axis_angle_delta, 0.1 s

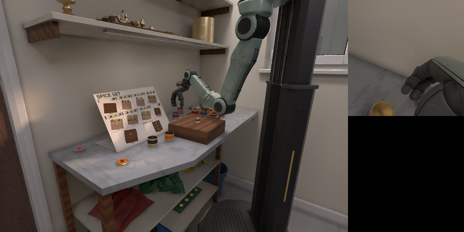R 434 -429 103, 0 0 -100, 60 -80 0, 71, tips 20 11 149, 31 100 150, 9 101 150, -13 48 80. Base. Camera 383 941 402, 6 -96 -27, -100 -6 0

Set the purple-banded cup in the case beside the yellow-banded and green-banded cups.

position: 1.5 0.7 -1.9; rotation: 0.02 -0.24 0.97 2.1; gripper: 7.1; thumb: 0.0 -0.1 0.0; index: 0.0 0.0 0.0; middle: 0.0 0.1 0.0; ring: 0.0 0.0 0.0
base: 0.0 0.0 0.0
